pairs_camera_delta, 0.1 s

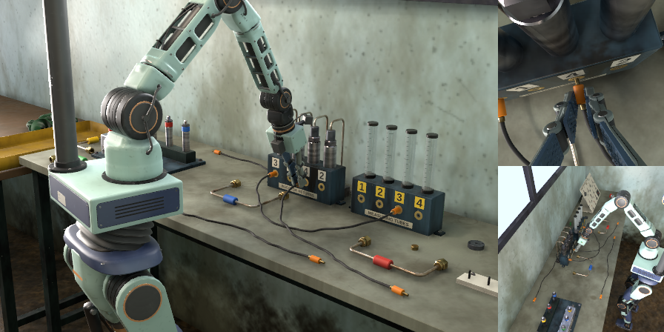R 145 39 1977, 26 80 55, 72 22 -66, 13. Base. Camera 700, 1 -95 -30

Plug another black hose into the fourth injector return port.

position x=+12 y=-7 z=+11 rotation rx=+1.5 ry=+0.4 rz=-1.3 grip=-13
